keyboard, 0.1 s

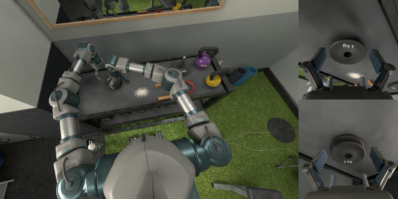R -221 678 432, -14 99 9, -54 0 -84, 96. L -320 683 500, 15 98 -10, 55 0 83, 96. Base. Head -12 66. Camera 1590, 0 92 40, 100 0 0

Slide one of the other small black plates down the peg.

R> f6 L> f6
